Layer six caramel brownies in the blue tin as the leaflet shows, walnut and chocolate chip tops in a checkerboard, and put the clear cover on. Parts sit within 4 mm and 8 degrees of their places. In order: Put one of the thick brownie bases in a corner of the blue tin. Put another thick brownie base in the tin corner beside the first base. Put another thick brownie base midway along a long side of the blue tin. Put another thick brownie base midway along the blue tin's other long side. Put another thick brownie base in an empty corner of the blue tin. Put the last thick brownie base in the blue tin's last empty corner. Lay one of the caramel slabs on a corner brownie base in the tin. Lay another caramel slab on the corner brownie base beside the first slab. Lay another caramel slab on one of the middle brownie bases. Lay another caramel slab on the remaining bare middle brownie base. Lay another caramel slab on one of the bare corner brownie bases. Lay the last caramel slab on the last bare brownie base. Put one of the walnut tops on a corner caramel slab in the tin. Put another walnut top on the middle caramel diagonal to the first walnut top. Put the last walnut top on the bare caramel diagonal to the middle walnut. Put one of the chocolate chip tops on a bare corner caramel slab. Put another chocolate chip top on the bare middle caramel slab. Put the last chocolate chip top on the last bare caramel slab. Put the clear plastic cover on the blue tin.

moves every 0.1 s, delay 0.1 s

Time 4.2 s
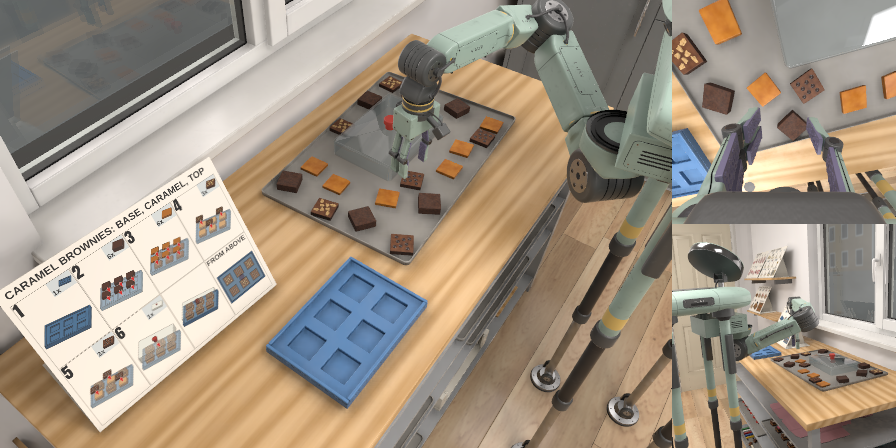C548 R531718496501600500582499557059e599667549

R457499467500515501500
R460500469500515501500e455507479
R467503475500512501500e462514483
R476507482499508501500
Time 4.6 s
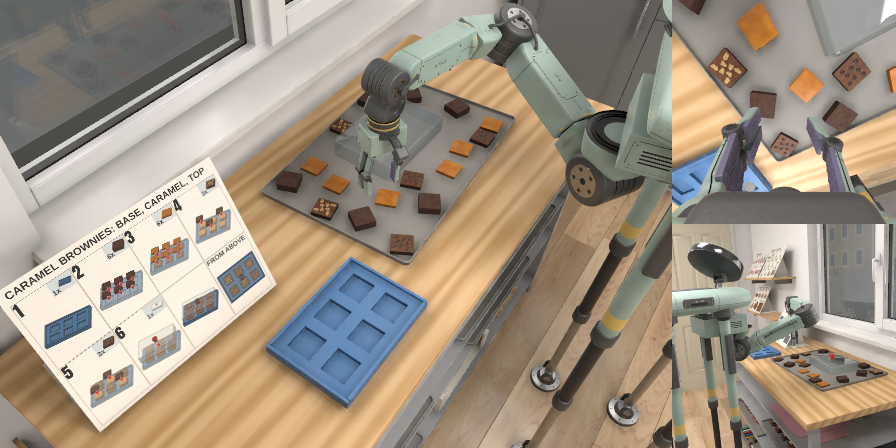C548 R512719482501600500593499538059e580668540

R485509489500505501500
R492512494500503501500
R497512498
R499511500
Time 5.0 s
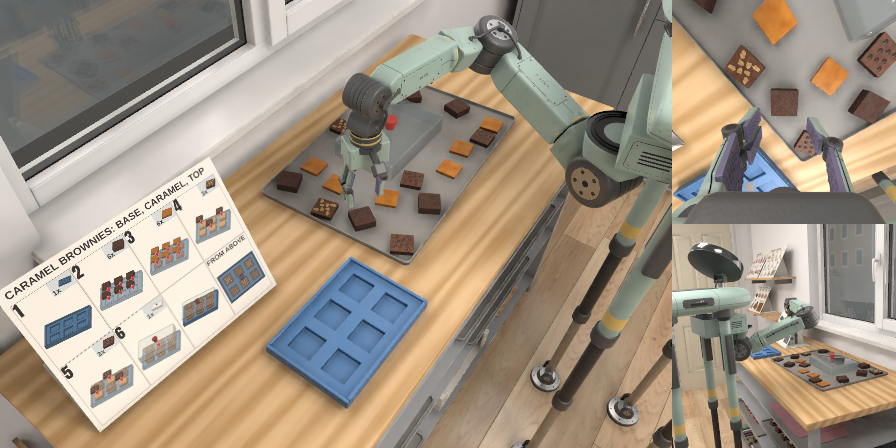C548 R508722479501600500595499533059e575670538

R500508500
R500504500
hold
hold
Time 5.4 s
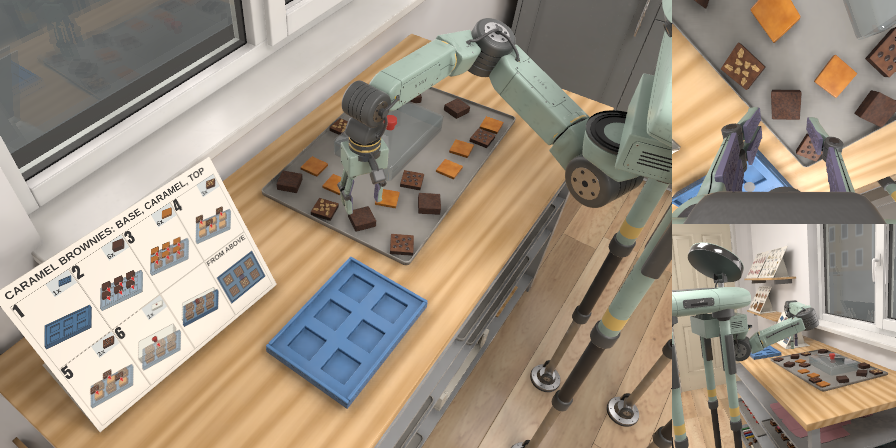C548 R508725479500600500594500533059e575671538

R501502502
R501506504500501501500
R501511505
R501515503
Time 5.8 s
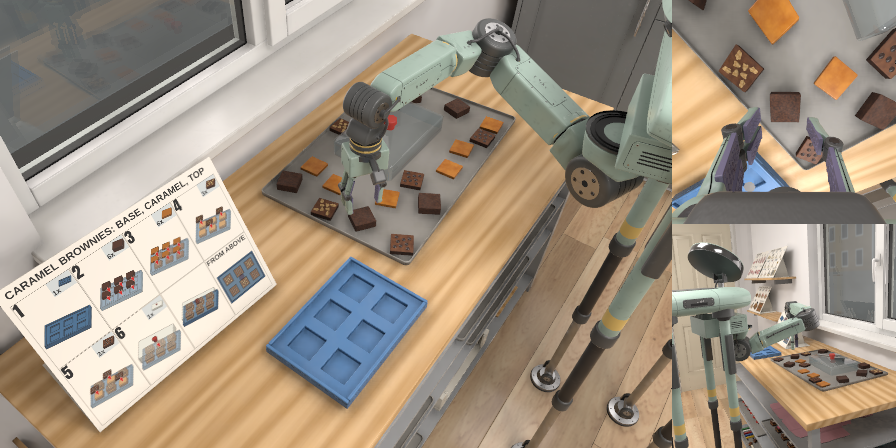C548 R508728480499600500595501532059e576673540

R501521501
R500524500
R500521500
R500516500
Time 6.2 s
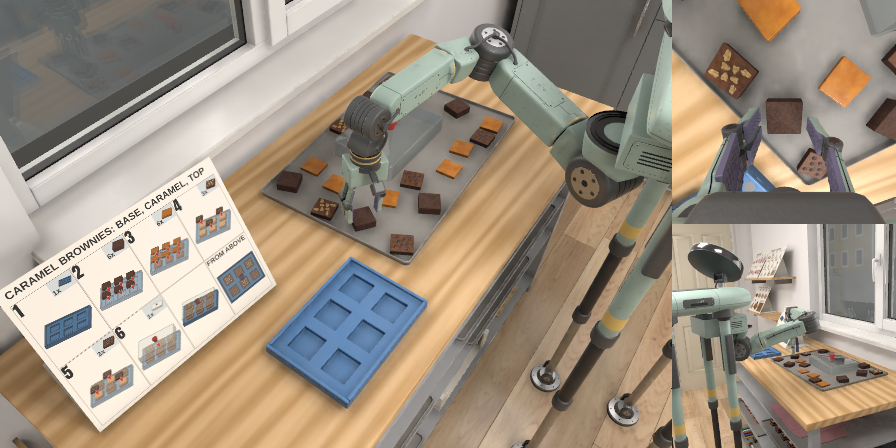C548 R508737480500600500595500532059e576677541

R500510500
R500505500
R500502500
hold
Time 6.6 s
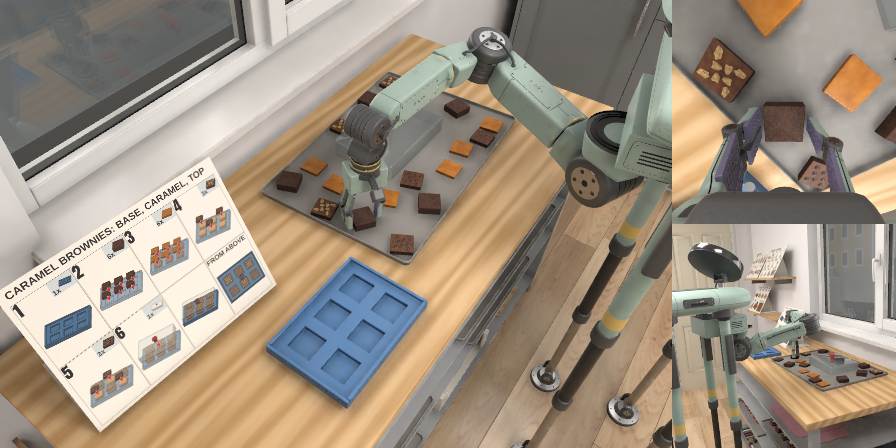C548 R508740480499600500595501532059e576678541

R500500500499500500487
hold
hold
hold
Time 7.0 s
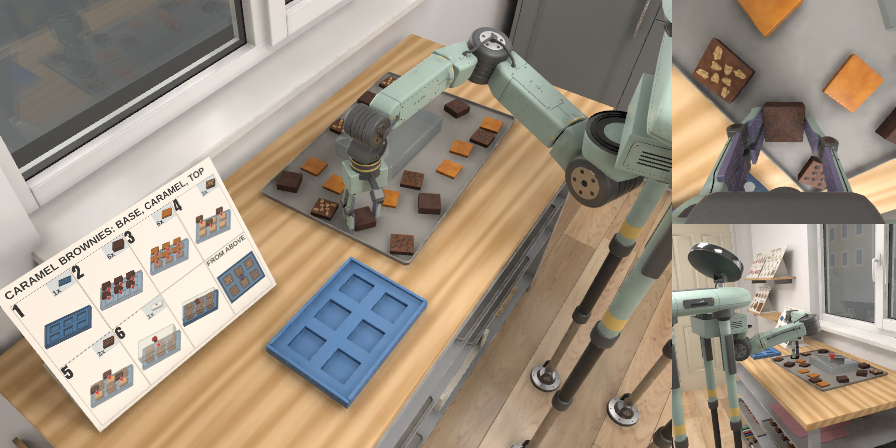C548 R508740480499600499595501532050e576678541

hold
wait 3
R500495500501500499500
R500488500
R500480499
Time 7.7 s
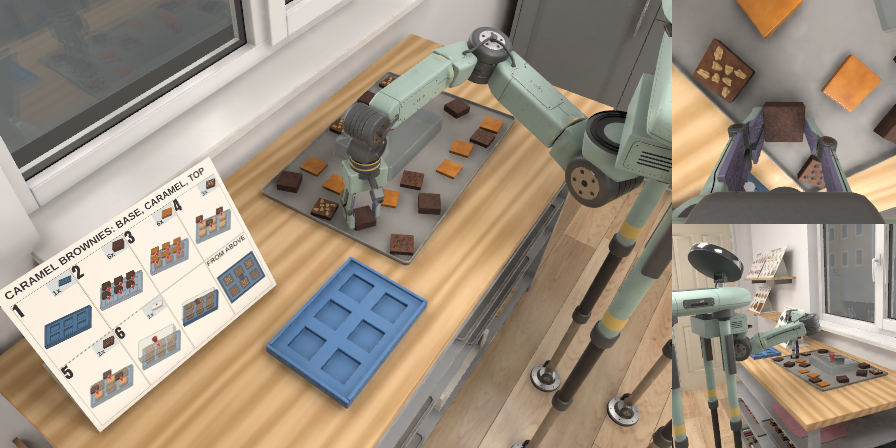C548 R508737480500600500595500532049e576677541

R500474499
R499471493500499500500
R498472485500497500500
R497478473500495500500
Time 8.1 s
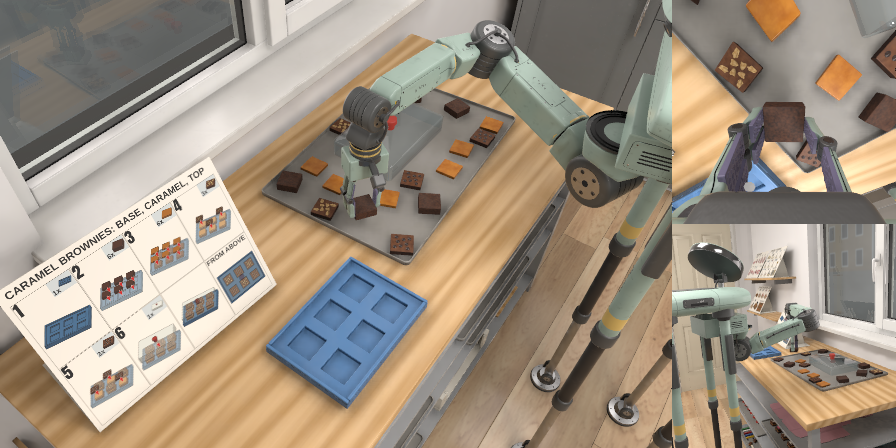C548 R508726477500600500594500534049e575672538

R495484462500493500500
R493492452500491500500
R492498445500490500500
R492501441500490500500
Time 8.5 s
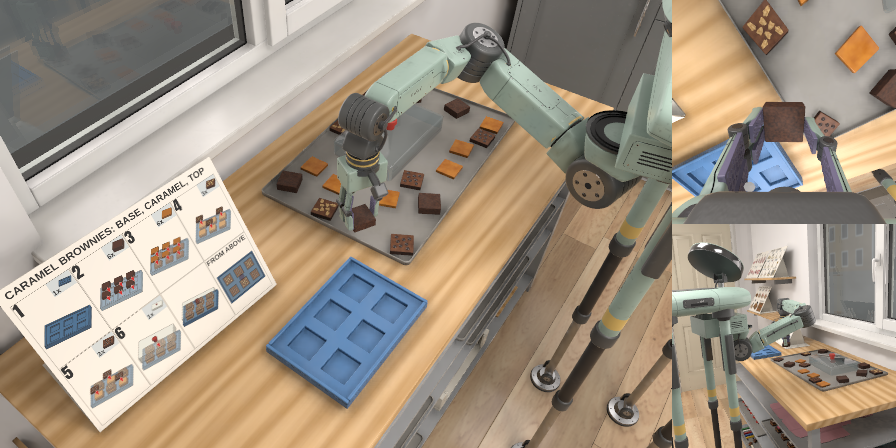C548 R505722458501600500589499545049e563669526

R493500441500489501500
R493500442499489501500
R493500442499489500500
R492500441499489500500
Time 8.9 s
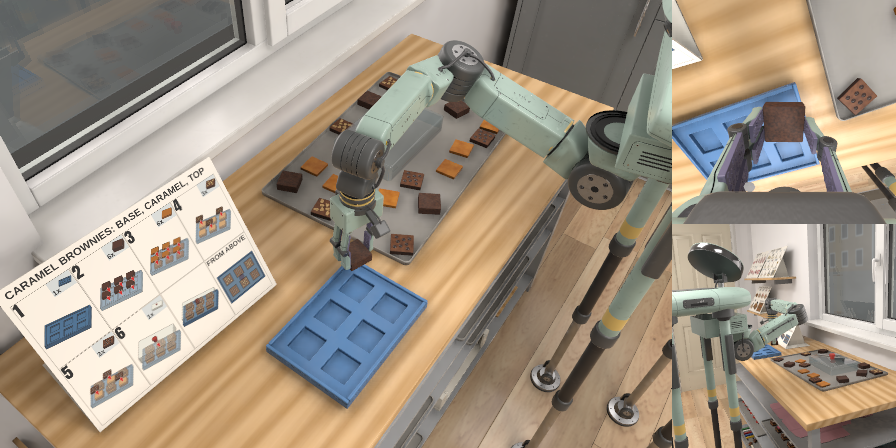C548 R502722434501600500581499558049e551670508

R492500441500489501500
R493500442500490501500
R493500442499490501500
R493500445499490501500
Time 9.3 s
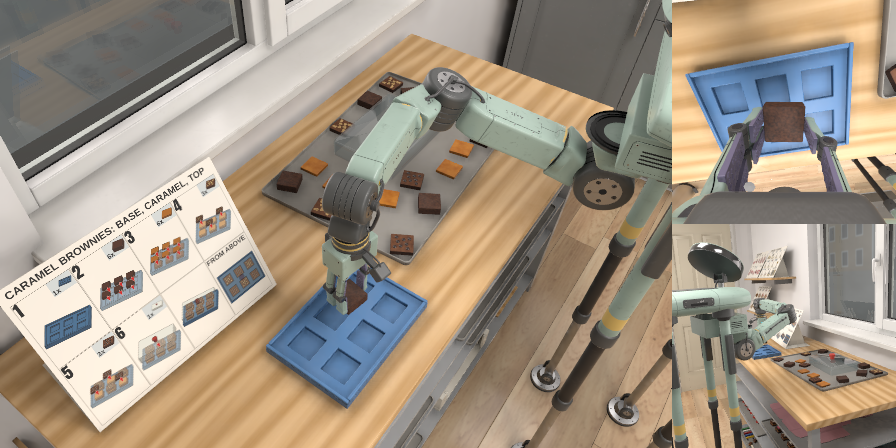C548 R499722409501600501571499570049e543672486

R493500448499490501500
R494504458500492501500
R495509468500494501500
R497513482
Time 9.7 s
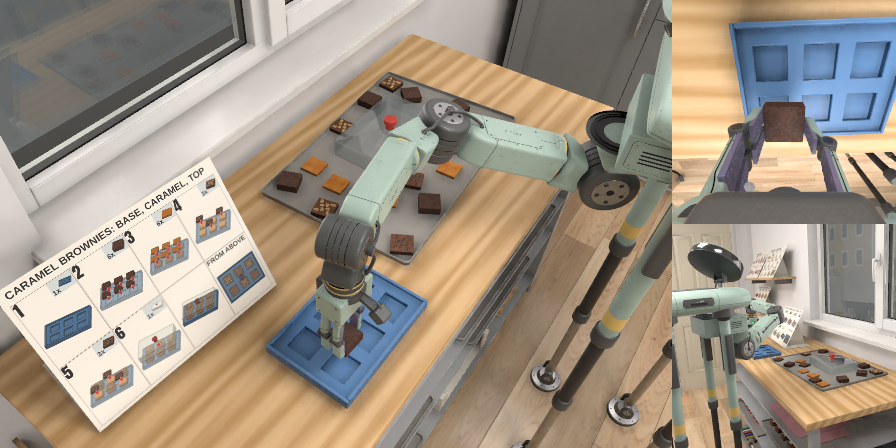C548 R496724389500600501562499579049e541674468

R498516491499498500500
R499516498
R500515499
R500510500
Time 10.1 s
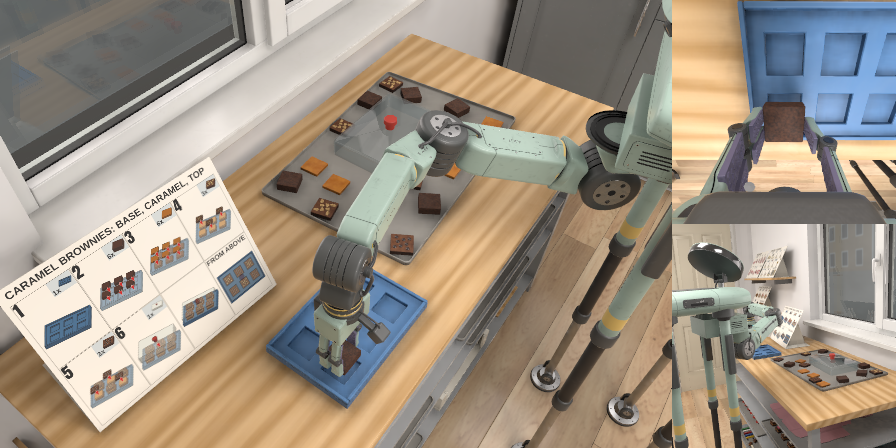C548 R496730388500600500561500579049e540678466

R500506500
hold
hold
hold
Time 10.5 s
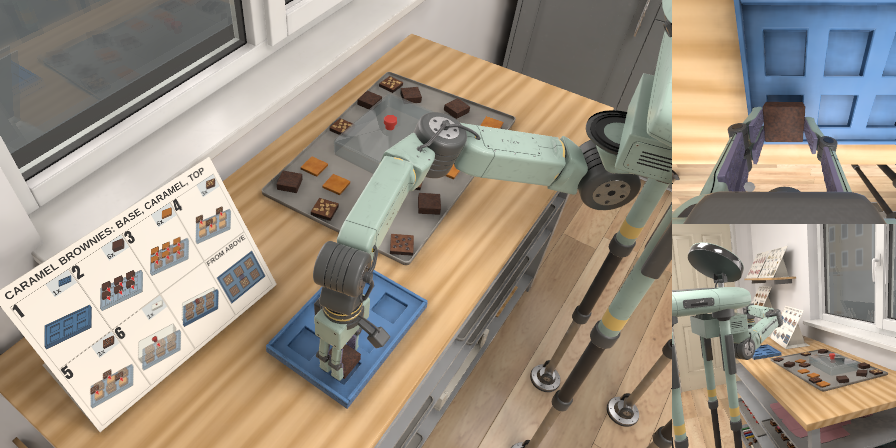C548 R496732388500600500561500579049e540679466

R499504501
R499509502
R499513502
R500513502
R500511501
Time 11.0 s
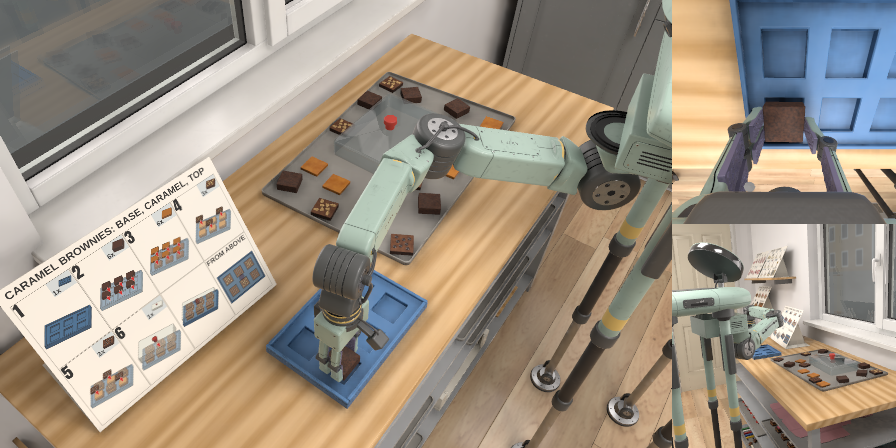C548 R495736388500600500561500579049e539681468

R500507500500500501500
R500505499
hold
R500501500
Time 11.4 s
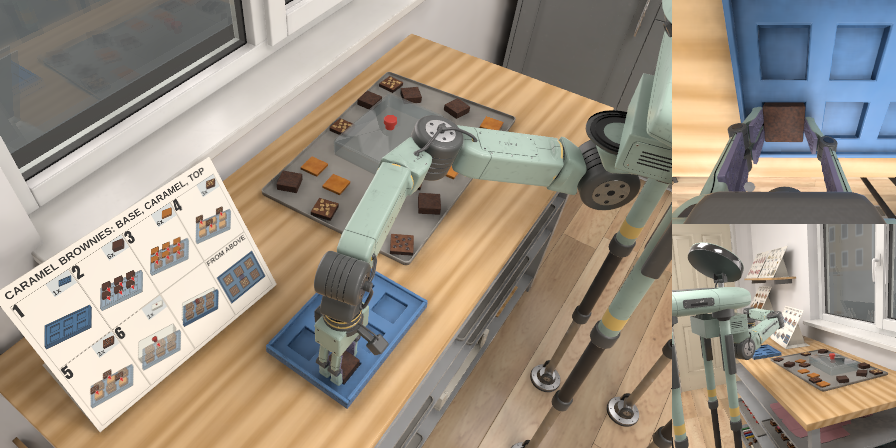C548 R495738388500600500561500579049e539682468

hold
hold
R500501500501500500515
R500501500501500500510
hold
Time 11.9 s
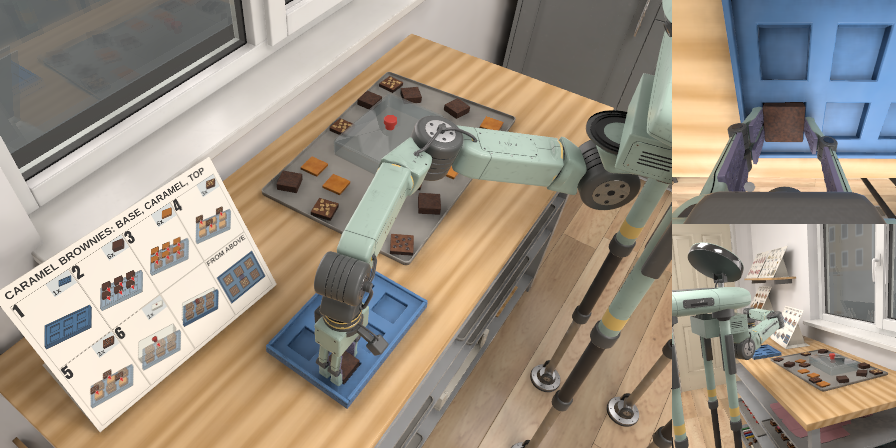C548 R495739388500600500561500579058e539682468

hold
hold
hold
hold
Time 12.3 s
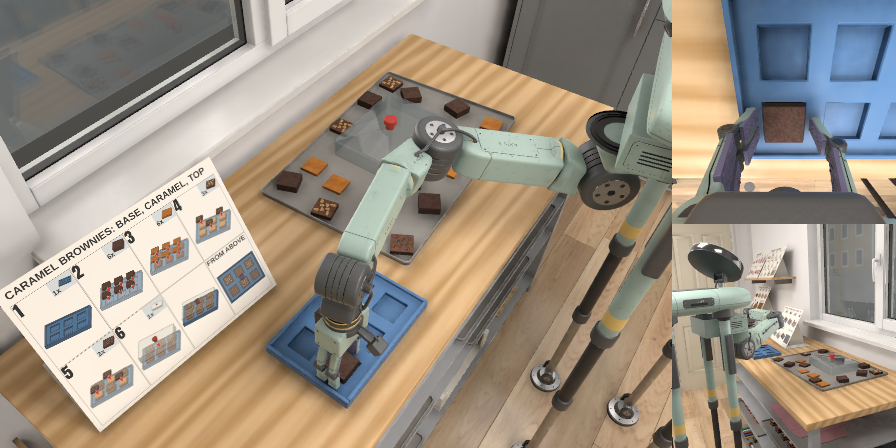C548 R495739388500600500561500579064e539682468

hold
hold
hold
R500496500
R500491500
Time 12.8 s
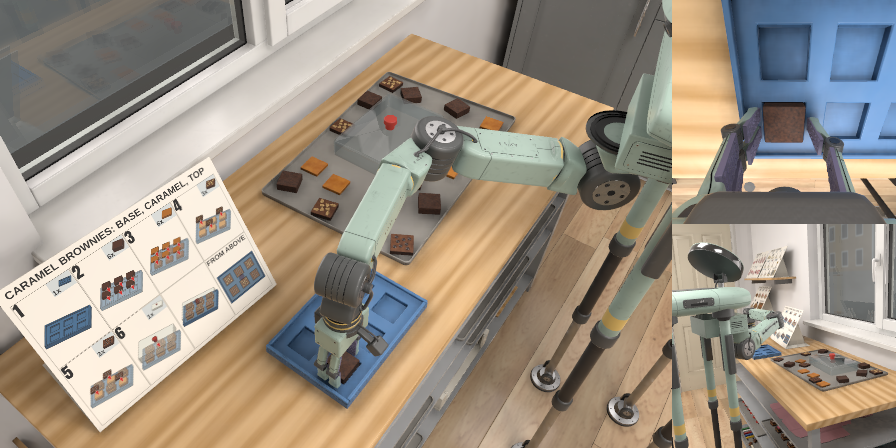C548 R495738389500600501561500579060e539681468

R500484500
R501479502
R503476507500499500500
R507478515500498499500
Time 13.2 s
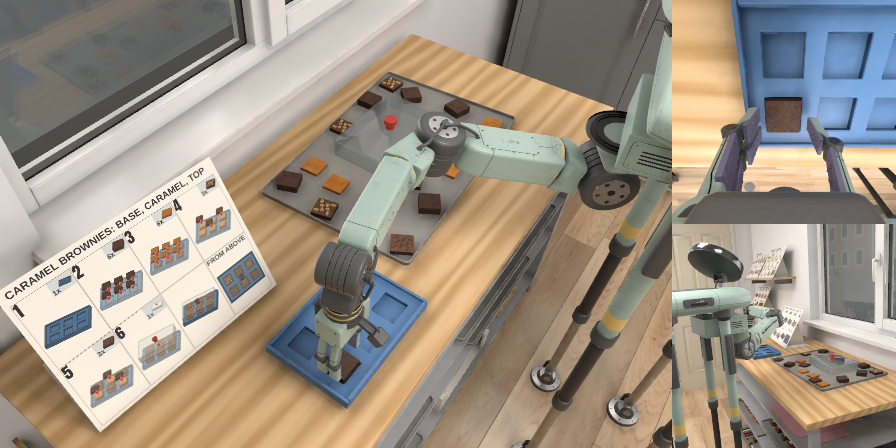C548 R496730390500600500560500580060e540677468

R513482527500496499500
R518488539500494500500
R524493549500492500500
R527498554500491499500
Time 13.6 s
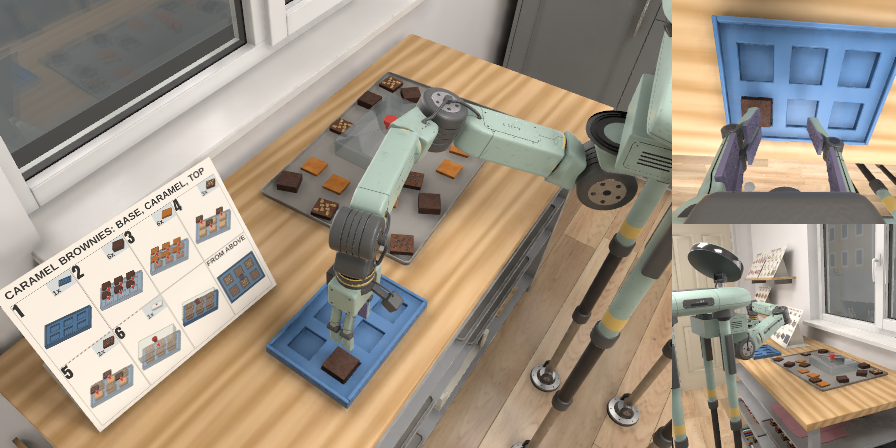C548 R505724407499600500552500585060e542673486

R529500559500491499500
R529500560500491499500
R529500559501491499500
R529500558501491499500
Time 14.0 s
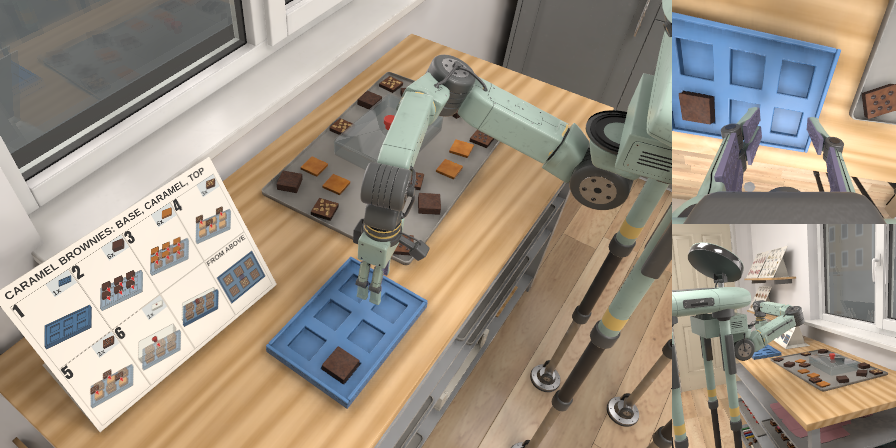C548 R516724429499600500542501591060e552673512

R529501559501490499500
R529500558500491499500
R529500558500491498500e542507549
R529500559501491498500
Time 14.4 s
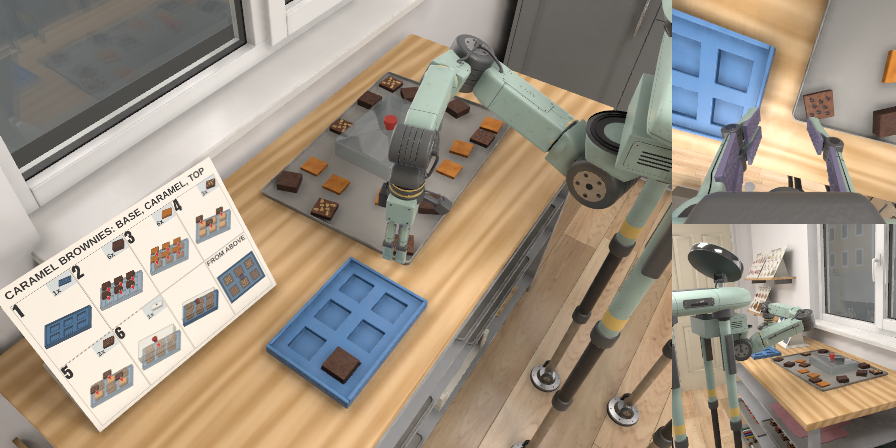C548 R528724453499600499530501596060e568676534

R529501559501491499500
R528501558501491499500e556506539
R527500557501491499500e561499533
R526500552500491499500e558504527
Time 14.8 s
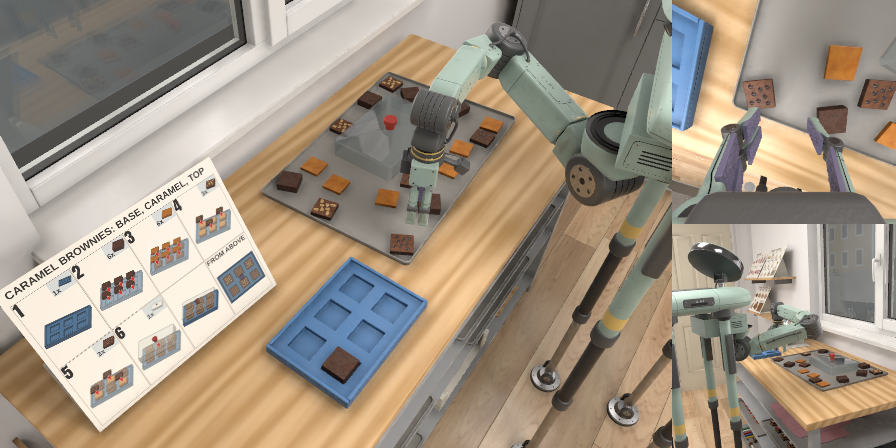C548 R540724477499600500517500599060e592678550

R522503543500493499500e549507520
R516507533500495499500e541497511
R509511520501497499500e526494505
R505512511
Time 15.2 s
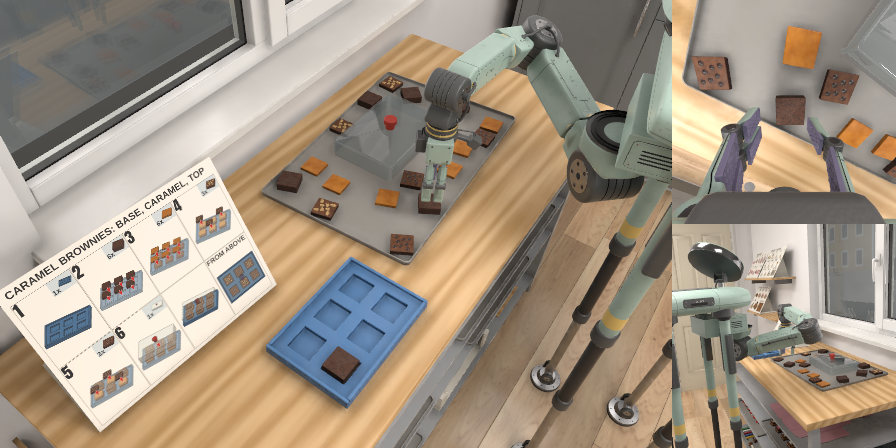C548 R548728492500600500509500600060e609679556

R501512503
R500511501
R500508500
R500504500
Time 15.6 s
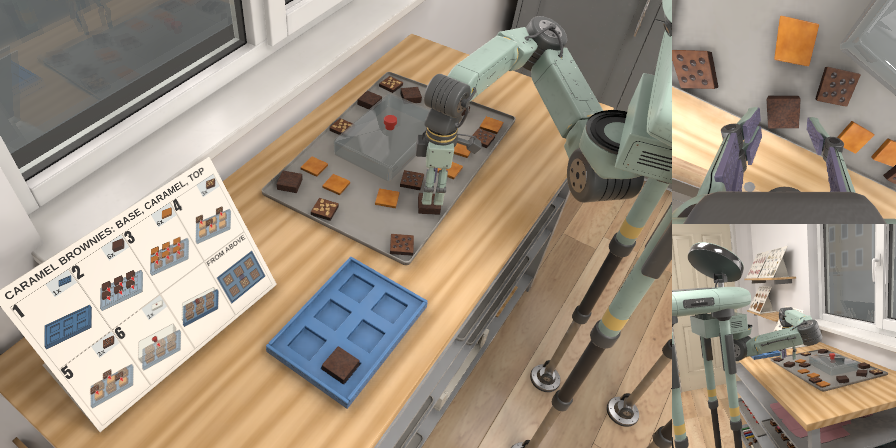C548 R548731492500600500509500600060e610681557

R500502500
hold
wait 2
R500505500500499500500
R499510500
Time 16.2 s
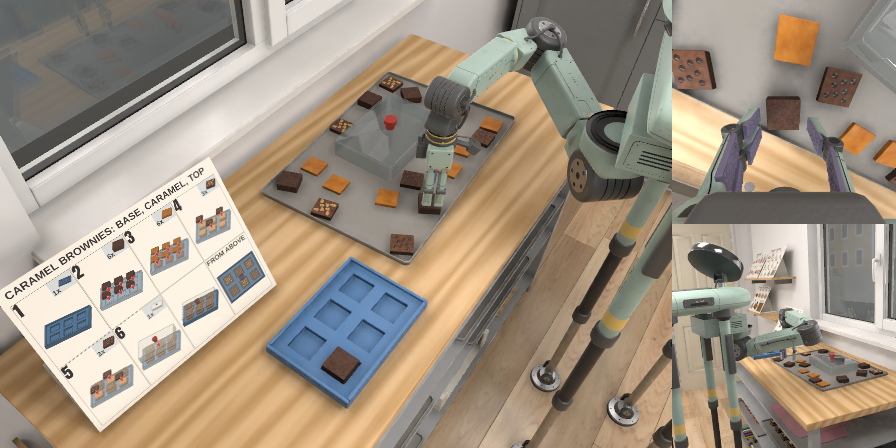C548 R548732492500600500509500600060e610681557

R499514500
R500513500500500501500
R500512500
R500508500
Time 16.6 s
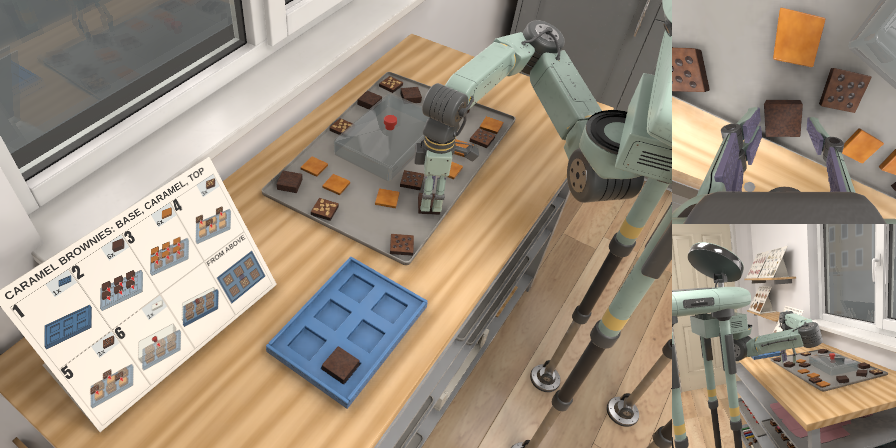C548 R548737492500600500508500600060e610684558

R500505500
R500503500
hold
hold
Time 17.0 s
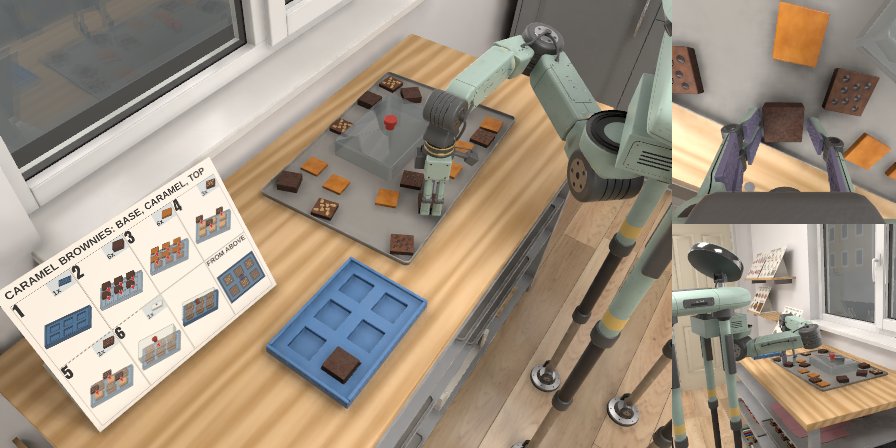C548 R548739492500600500508500600060e610685558

R500500500500500500486
hold
hold
hold
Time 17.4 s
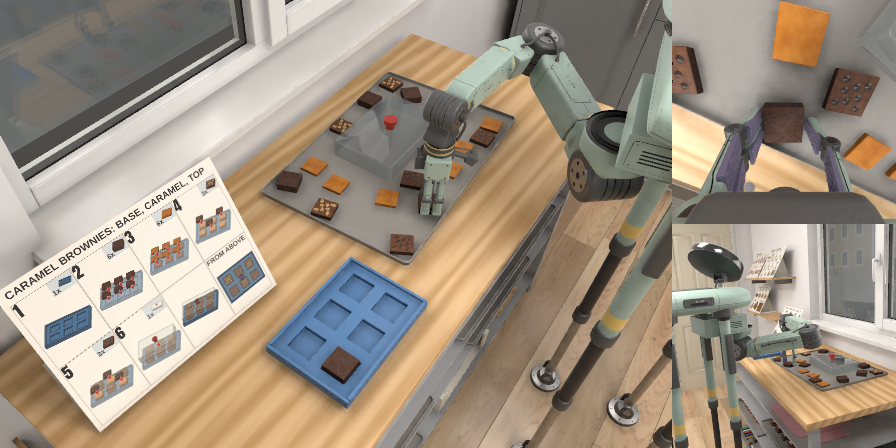C548 R548740492500600500508500600050e610685558

hold
hold
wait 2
R500494500
R500488500
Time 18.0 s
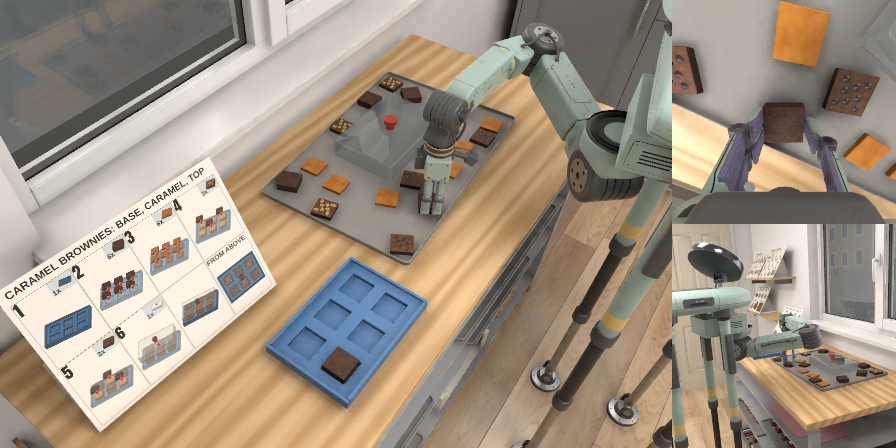C548 R548739492500600500508500600049e610685558

R500480500
R499475499
R495472494500501499500
R490472487500502499500
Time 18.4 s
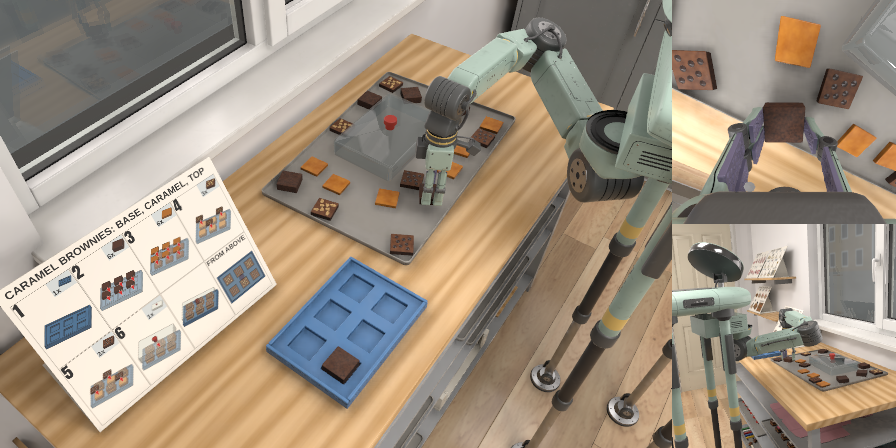C548 R547729492500600500508500600049e609680556

R482477476500504500500
R475485466500506500500
R469492457500508500500
R464497451500509501500e448480468
